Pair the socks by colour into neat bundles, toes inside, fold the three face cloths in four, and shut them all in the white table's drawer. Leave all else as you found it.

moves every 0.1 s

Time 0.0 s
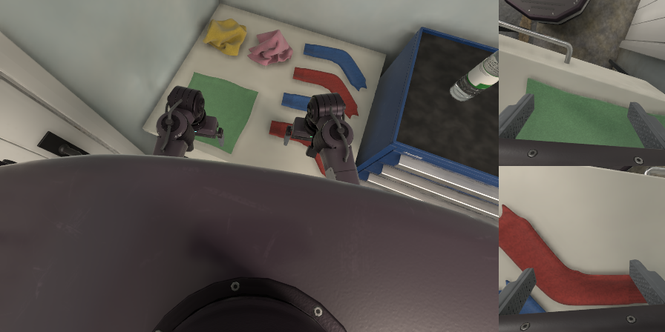C572 R545675324500600500401500516110e557622234 L463676329500600500401500516110e444621240 E510572

R500499499 L500499499
E510497
E534482
E567460
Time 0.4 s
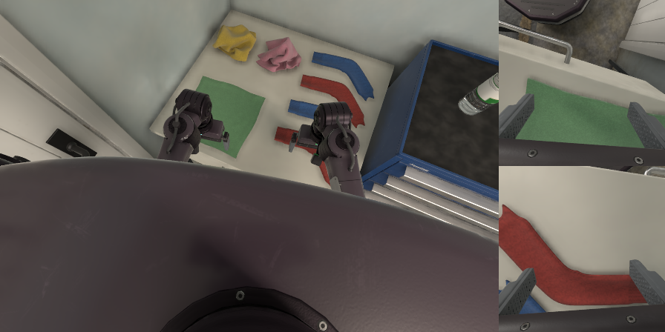C570 R552676320500600500403500524110e557622229 L471676331500600500403500524110e445622244 E514569

E599439
E620426
E626423
E615430
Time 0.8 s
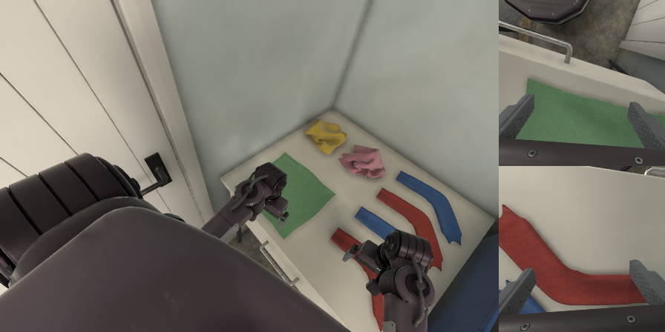C552 R586681280500600500427500568110e546627199 L520681329500600500427500568110e456627265 E543552

E588446
E552468
hold
hold
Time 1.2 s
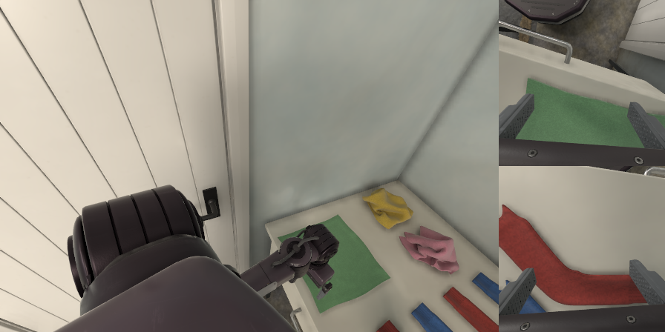C544 R595683257500600500445500583110e537630187 L543684320500600500445500583110e465630273 E557543

hold
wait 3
E498500
E483502
E455505
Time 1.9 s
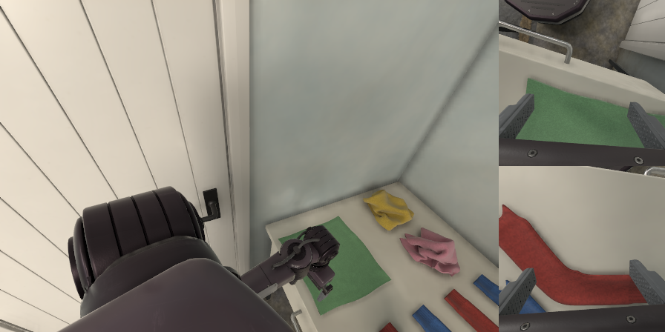C544 R595683258500600500444500583110e538630188 L542684320500600500444500583110e464630273 E556543

E422509
E392513
E369517
E356518
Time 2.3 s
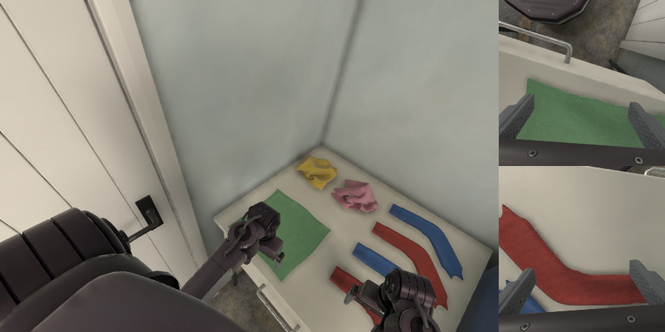C547 R575682294500600500415500553110e552629206 L502683329500600500415500553110e450629255 E533546

E354518
E365517
E387514
E417511
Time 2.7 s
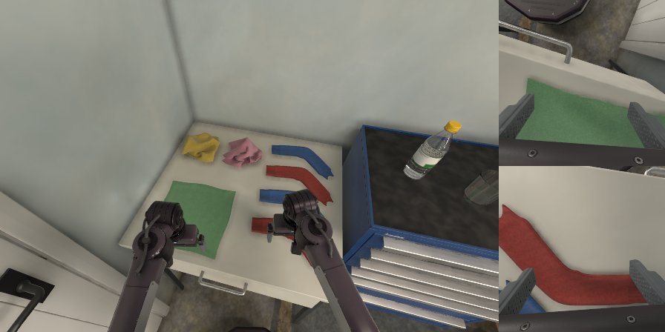C551 R526681326500600500400500496110e556628240 L446682313500600500400500496110e445627223 E498550

hold
hold
hold
hold
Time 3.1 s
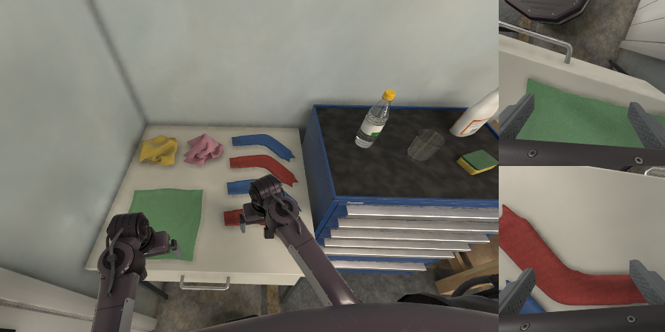C552 R510681329500600500402500479110e554627249 L433681303500600500402500480110e447627214 E489552

hold
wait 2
B501501499
B504509491
B511522477
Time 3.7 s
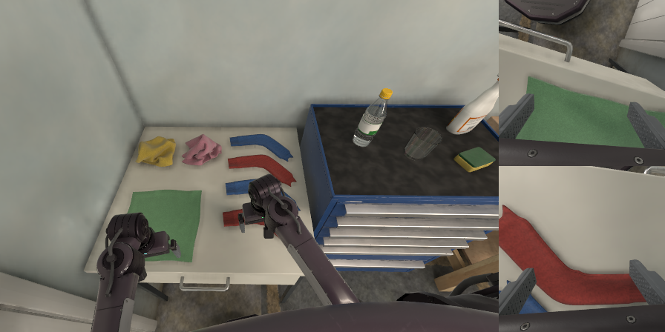C552 R509681329500600500402500479110e553627250 L432681304500600500402500480110e447627213 E489552

B518535463
B523543454
B525547451
B524545453
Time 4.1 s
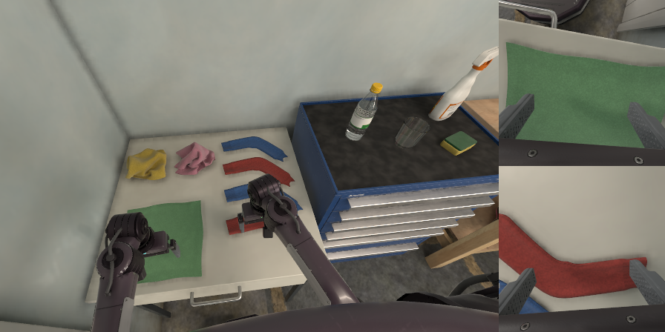C552 R510681329501600500402500479110e557627250 L433682304500600500402500480110e451627213 E489552

B520537460
B514526472
B507512487
B506501497
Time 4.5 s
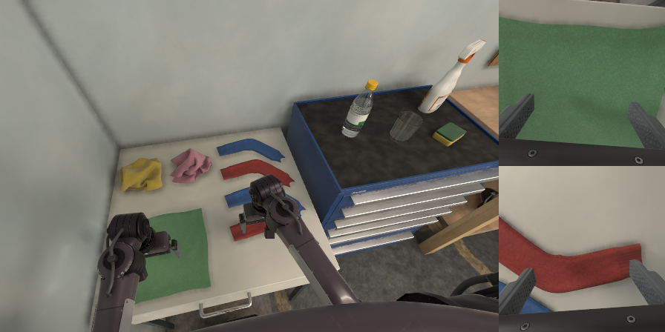C552 R512680328500600500402500479110e556627248 L434681303500600500402500480110e449627213 E489552

B515498501
B527499500
B537500500
B542501500
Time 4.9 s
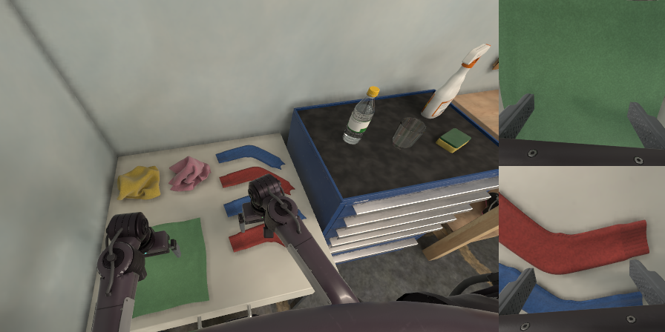C552 R510681330500600500402500479110e554627249 L432681304500600500402500480110e447627213 E489552

B543501500
B537500500
B527500500
B514500499
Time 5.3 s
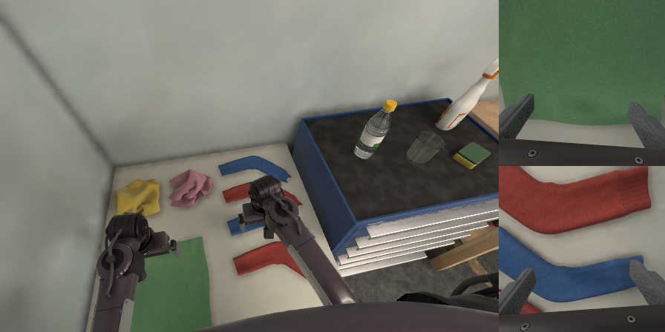C552 R510681327500600500402500479110e555627246 L433681302500600500402500480110e448627210 E489552

hold
hold
hold
hold
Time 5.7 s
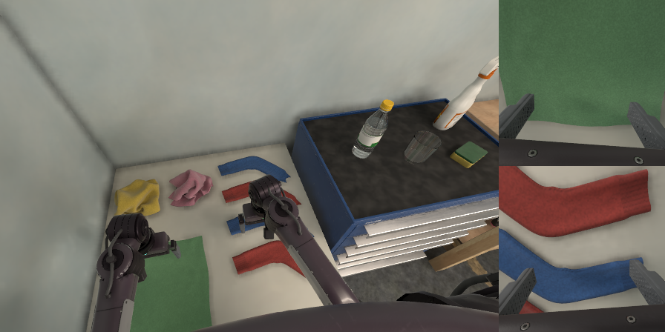C552 R510680329500600500402500479110e554628250 L433681304500600500402500480110e447627214 E489552

hold
hold
hold
hold
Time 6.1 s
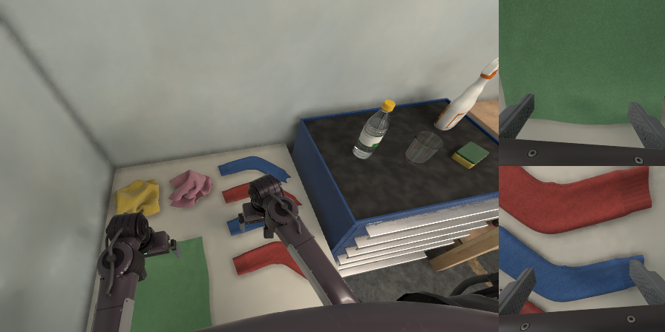C552 R510681329500600500402500479110e554627249 L433681303500600500402500480110e447627213 E489552

hold
hold
E507501
E525506
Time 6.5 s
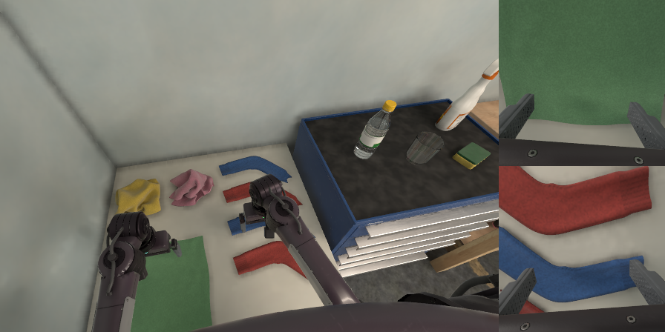C552 R512681329500600500402500481110e554627249 L434681304500600500402500481110e447627215 E490552

E543511
E547512
hold
hold
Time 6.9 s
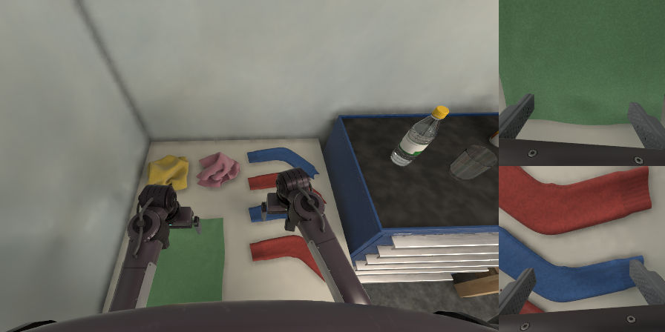C555 R528680326500600500400500498110e556627240 L447680315500600500400500498110e445626225 E499554

hold
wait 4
R500499499
hold
Re499505502 Le500505502
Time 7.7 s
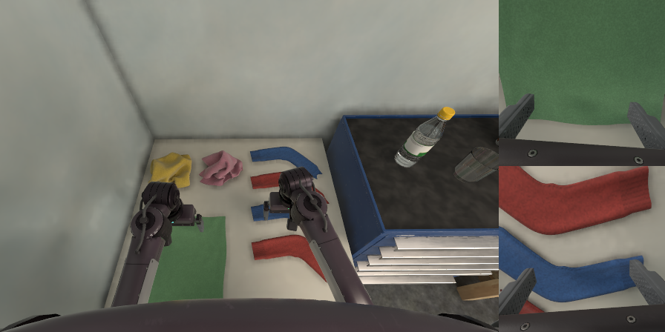C555 R529679326500600500400500499110e557626239 L448680316500600500400500499110e445626225 E500554

hold
hold
hold
hold
hold
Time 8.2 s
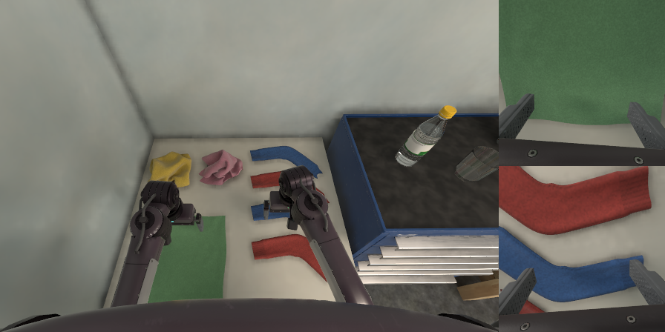C555 R529678326500600500400500499110e556627239 L448679316500600500400500499110e445626225 E500554

B503500492
B508501476
B514501459
B518501447
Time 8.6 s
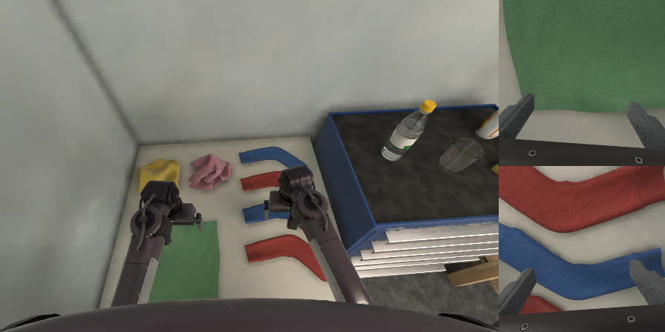C555 R529678327500600500400500499110e556627241 L448679317500600500400500499110e445626224 E500554

B520502442
B519502444
B516501453
B510500468
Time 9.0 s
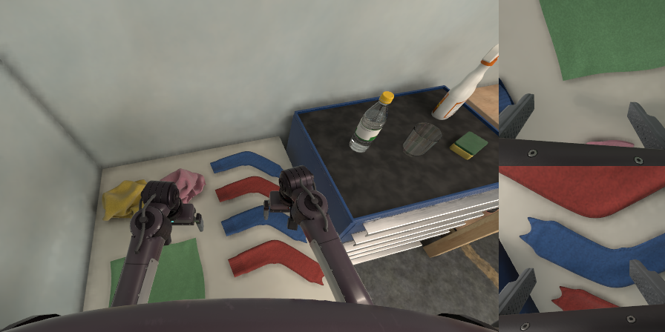C555 R529678325500600500400500499110e556626238 L448679315500600500400500499110e445626223 E500554

B504500486
hold
hold
hold
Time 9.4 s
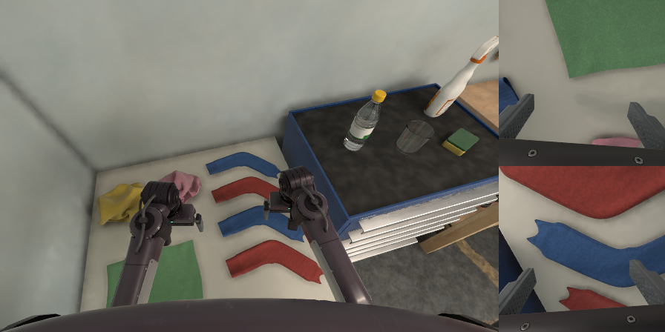C555 R529678326500600500400500499110e557627240 L448679316500600500400500499110e445626226 E500554

hold
hold
hold
hold
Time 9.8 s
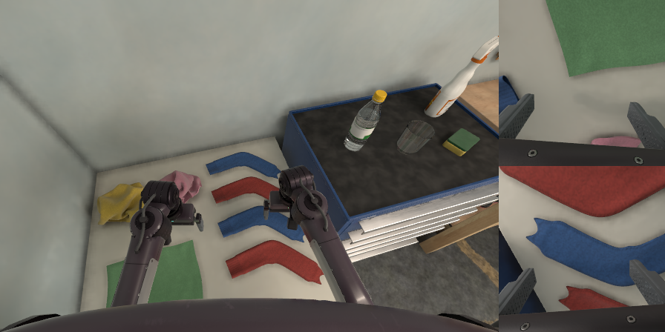C555 R529678326500600500400500499110e556626239 L448679316500600500400500499110e445626225 E500554

hold
R501497509502506500485 L510496515502495500485
R502494520503512499470 L521494531504491501470
R502494525503514499500 L525493538505489501500
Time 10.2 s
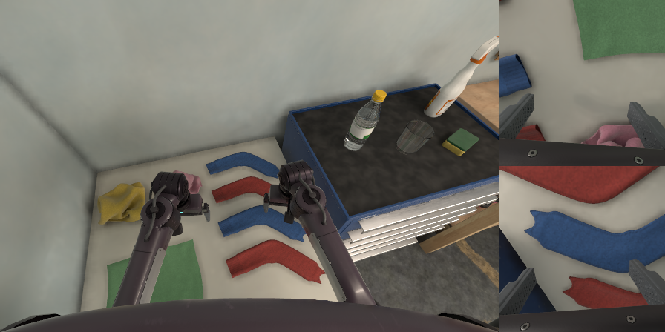C555 R529677332501600503401501511110e557626243 L454678325499600503400499490110e444626232 E500554

R502494524504514499460 L524493537505489501460
R502493522504514499460 L524492535505489501462
R502493521504514499460 L524492534505489501461
R502492522504513499468 L525492535505489501500
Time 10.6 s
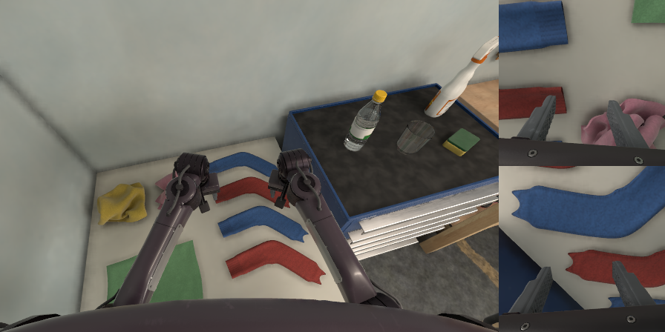C555 R530674342504600508405501532070e557625251 L465675341496599510404499473053e443626246 E500554

R502493523504513499465 L525492536505490501475
R502494523504514499500 L524492536505490501500
R502494521504513499500 L522492532505490500500
R501495512503508500500 L514495519503494500500
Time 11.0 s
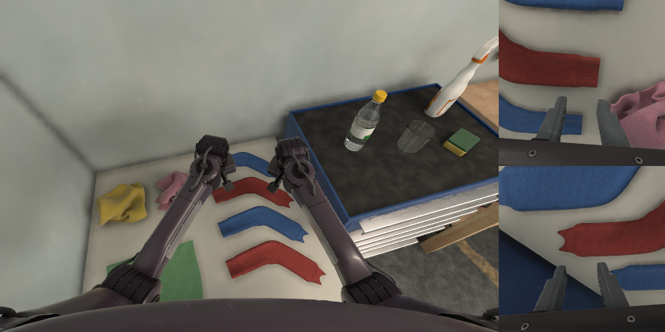C555 R531672351507599512413500549035e557623259 L474672356493599516409500459035e446622261 E500554

L505497505
hold
hold
hold
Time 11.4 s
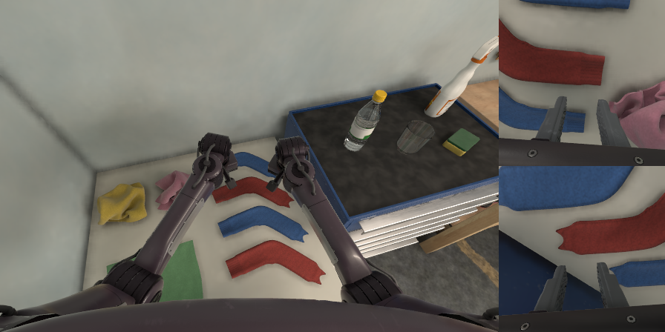C555 R531672352507599513414500550035e557623260 L475672356493598516409500459035e447621263 E500554

hold
R500502500 L500502500
R500508499e499508503 L500508499e501508501
R500516499e499517503 L500516498e501517501
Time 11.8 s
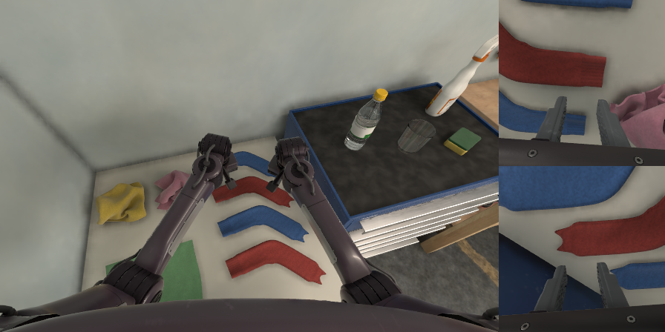C555 R531672352507599512414500550035e557622259 L475672356493598516409500459035e447620263 E500554

R500521499e499521502 L499522498e501521501
R500521499e499520502 L500522500e502520502
R500519499e499520502 L500518500e501519502
R500512499e499515503 L500511499e501515502
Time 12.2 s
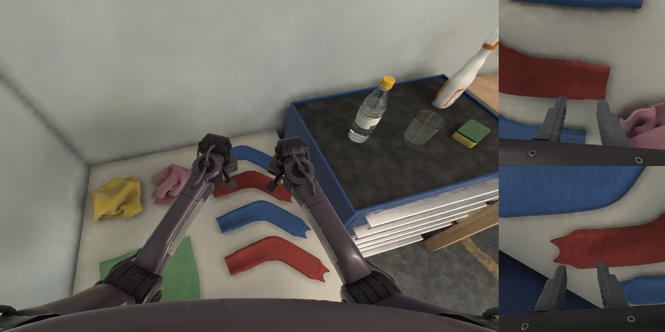C555 R531672352507599512414500550035e557622259 L475672356493598516409500459035e447620263 E500554

hold
hold
hold
hold
hold
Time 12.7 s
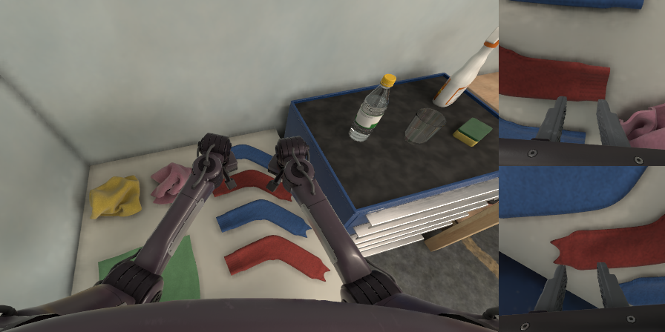C555 R531672352507599512414500550035e557623260 L475672356493598516409500459035e447621263 E500554

R500506499 L499506498
R500513499 L499513497
R500516498 L499516496
R500516498 L499515497
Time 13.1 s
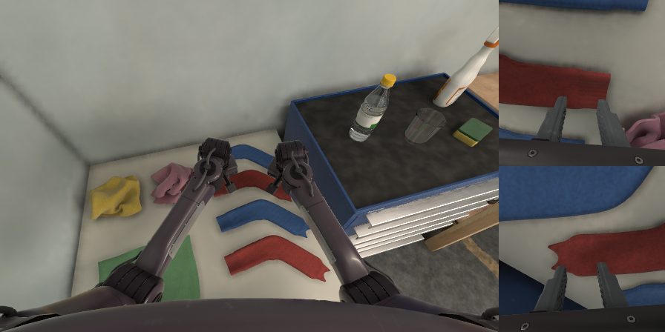C555 R531677352507599512414500550035e556623259 L474677356493598516409500459035e447622262 E500554

R500516499 L498515497
R499514499 L498514497
R499508499 L499509497
R500502499500500500500
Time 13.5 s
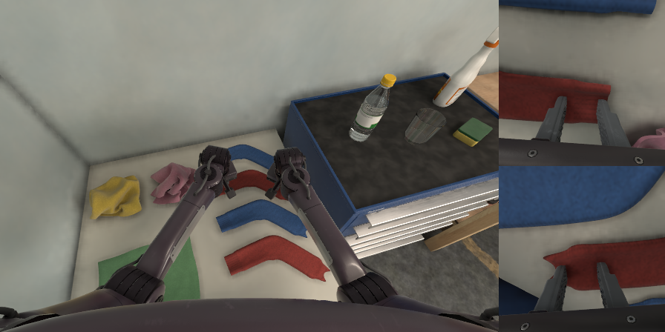C555 R531683352507599512413500550035e555623259 L474683355493598516409500459035e448622261 E500554

hold
hold
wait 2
R500498499
L499499498
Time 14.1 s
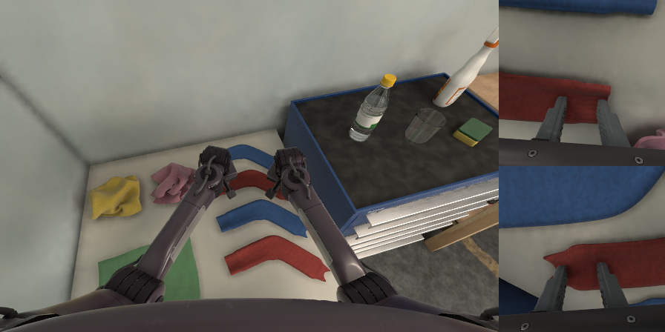C555 R531682352507599512413500550035e555623259 L474683355493598516409500459035e448622261 E500554

R500499498
L500499499
hold
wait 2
R500500500 L500500499
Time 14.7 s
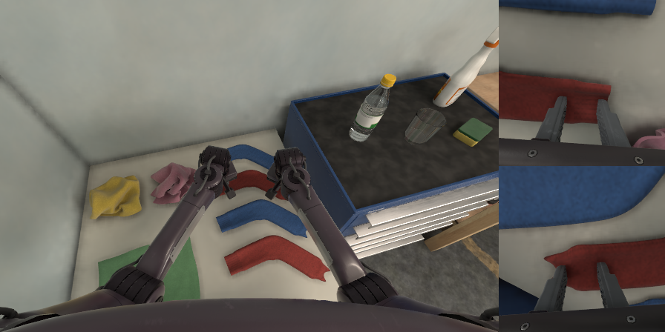C555 R531683351507599512414500550035e555623259 L474682355493598516409500459035e448622261 E500554

R500501500 L500501499
R500501499 L500501499
L499501499
R500501499
L500501499
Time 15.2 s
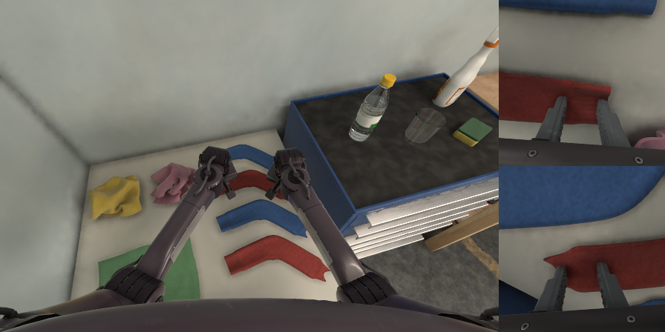C555 R531683352507599512413500550035e555623259 L474683355493598516409500459035e448622261 E500554

R500501499
R500502499
L500502499
R500502499500500500493 L500502500500500500493
R499502500 L501502500
R498502501499500499490 L502501500500500500490
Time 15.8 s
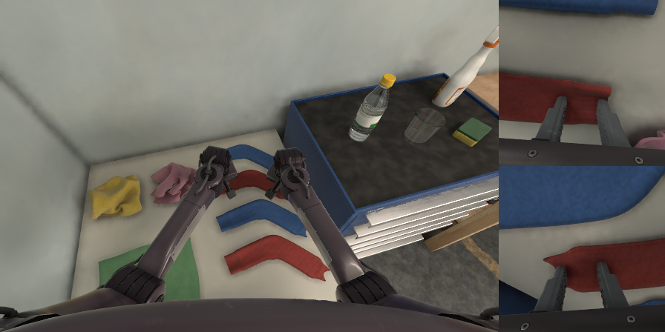C555 R530683352507599512413500550035e555623260 L474683355492598516409500459035e448622262 E500554

R497502501 L503501501
R497502500500500500500 L503502501500500499490
R498502500500500500492 L503502500500500499493
R498502500500500500490 L503501500500500500490
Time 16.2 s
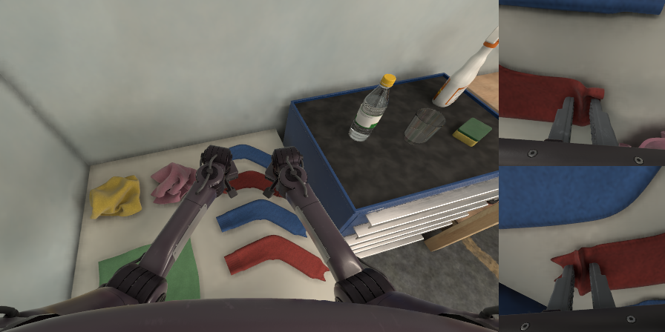C555 R529683353507599512414500550015e554622261 L475683356493599516409500459012e449622262 E500554

R498502500 L503502500500500500495
R498503500500500500494 L503502500500500500497
R498503500 L503502500
R498502500500500500497 L503502500
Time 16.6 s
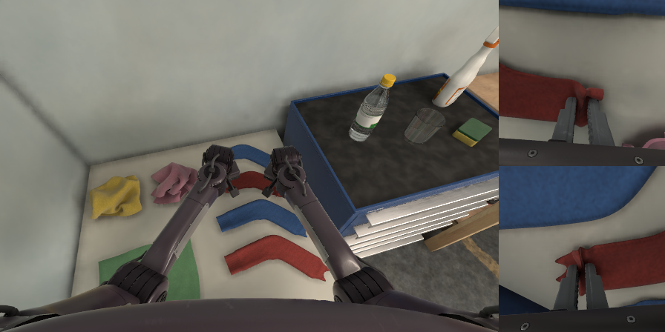C555 R528683354507599512414500550004e553622262 L476683356493599516409500459011e450621263 E500554

L502502500
R499503499 L501502500500500500495
hold
hold
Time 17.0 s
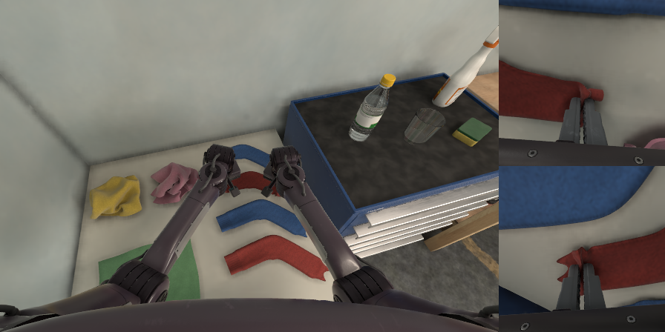C555 R528683354507599512414500550004e553622262 L477683357493599516409500458004e450621264 E500554

R500503499500500499490
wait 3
R500502499
hold
R500503499
hold
hold
